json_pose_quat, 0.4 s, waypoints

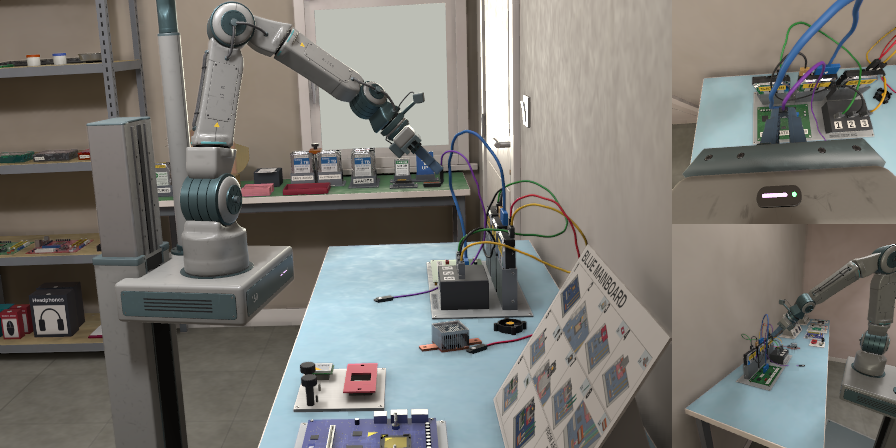R 526 240 265, 68 10 -73, 18 -98 4, 11. Base. Camera 810 -1696 571, -26 94 -22, 97 25 -5
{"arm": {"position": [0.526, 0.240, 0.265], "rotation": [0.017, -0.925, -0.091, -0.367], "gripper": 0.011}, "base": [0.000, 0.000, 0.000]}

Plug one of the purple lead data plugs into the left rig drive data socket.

{"arm": {"position": [0.567, 0.219, 0.273], "rotation": [0.016, -0.926, -0.090, -0.366], "gripper": 0.000}}
